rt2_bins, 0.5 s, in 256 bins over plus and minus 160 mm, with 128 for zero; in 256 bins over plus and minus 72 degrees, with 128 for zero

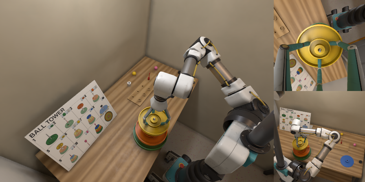R 377 105 187, 0 -1 -100, -74 67 0, 77, tips 0 -44 199, 39 24 199, -39 24 199. Base. Camera 191 453 862, 45 -47 -76, -68 -73 5

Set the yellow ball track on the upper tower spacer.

0 127 128 95 128 128 128 164 128 128 128 128 128 128 128 128 128 128 128 128
